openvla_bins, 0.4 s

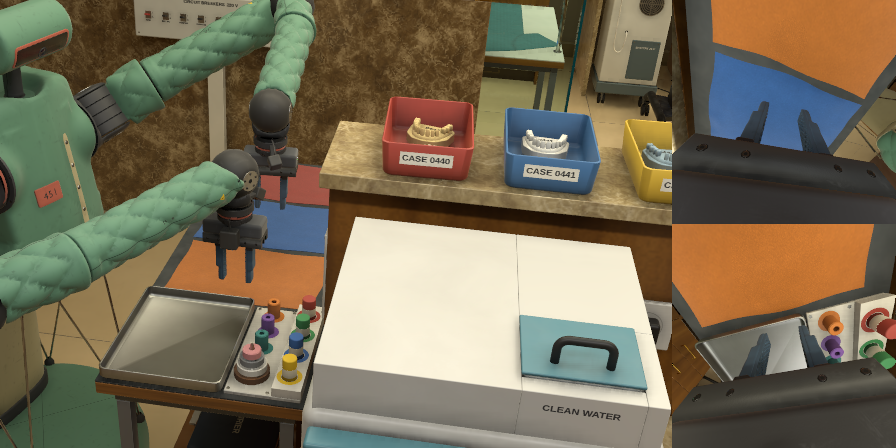R -188 93 1699, -4 87 49, 98 13 -15, 41. L -139 -47 1919, -4 87 49, -100 -7 4, 42. Base. Camera 998, 4 -87 -49

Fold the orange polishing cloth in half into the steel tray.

126 136 159 129 125 127 95 114 167 108 127 140 135 97 128 128 128
